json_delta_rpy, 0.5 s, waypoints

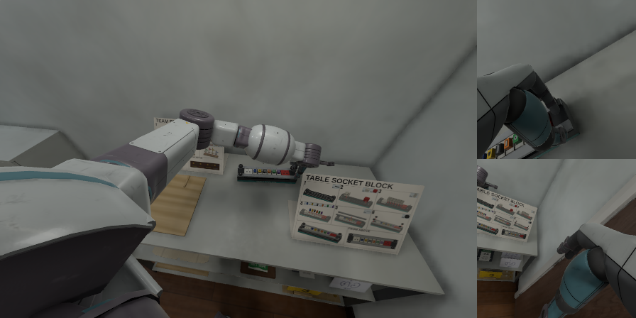R 151 -500 588, 0 0 -100, 100 0 0, 119, tips 21 -14 152, 30 130 154, 6 130 154. L 766 109 77, -2 -1 -100, -87 -50 3, 16, tips 21 -32 153, 23 -81 154, 9 -55 92. Base. Head 34 44. Camera 124 44 730, 59 40 -70, 56 -83 0

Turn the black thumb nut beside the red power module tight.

{"right": {"position": {"x": 0.1, "y": 1.9, "z": 0.8}, "rotation": {"roll": -0.1, "pitch": 0.0, "yaw": 0.0}, "thumb": {"thumb_x": 0.0, "thumb_y": 0.2, "thumb_z": 0.0}, "index": {"index_x": 0.0, "index_y": -0.2, "index_z": 0.1}, "middle": {"middle_x": -0.1, "middle_y": -0.1, "middle_z": 0.0}}, "left": {"position": {"x": 24.5, "y": 29.0, "z": -0.9}, "rotation": {"roll": -0.2, "pitch": 0.3, "yaw": 0.0}, "grip": 0.14, "thumb": {"thumb_x": 0.1, "thumb_y": 0.0, "thumb_z": 0.0}, "index": {"index_x": -1.0, "index_y": -2.0, "index_z": 0.0}, "middle": {"middle_x": 0.0, "middle_y": 0.0, "middle_z": 0.1}}, "base": {"forward": 0.1, "left": 0.2, "turn_left": 0.0}}
